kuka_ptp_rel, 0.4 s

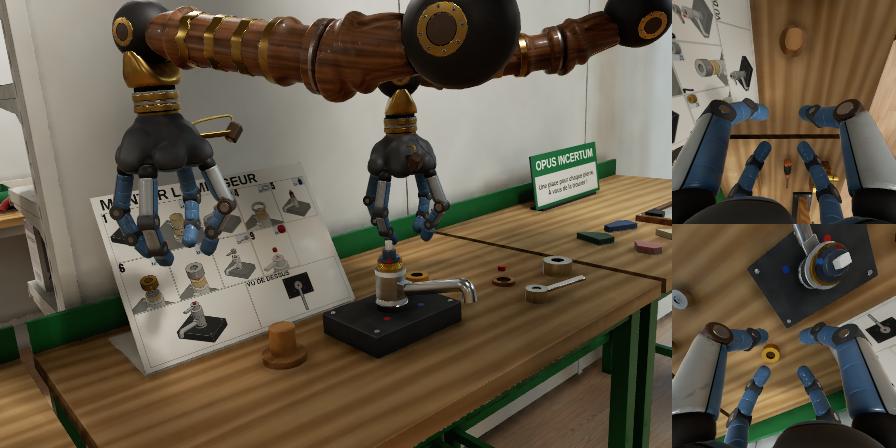R joints 42 26 -91 85 26 -85 39, 553 -58 142, 0 -1 -100, 99 13 0, 68, tips 0 -44 179, 43 0 179, 0 43 179, -44 0 179. L joints 13 9 4 92 -1 -101 23, 589 387 219, 0 0 -100, -77 -64 0, 65, tips 0 43 179, 43 0 178, 0 -42 179, -43 0 179. Torso joints 721. Base. Camera -145 758 427, 71 -66 -24, -69 -72 -7

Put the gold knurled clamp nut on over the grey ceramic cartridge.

R: PTP_REL {A1 0.13, A2 6.00, A3 -4.46, A4 -9.68, A5 7.47, A6 10.46, A7 -28.92}
R: GRIP(67.7)
L: PTP_REL {A1 0.00, A2 -0.04, A3 0.00, A4 0.07, A5 0.00, A6 -0.02, A7 0.00}
L: GRIP(65.1)
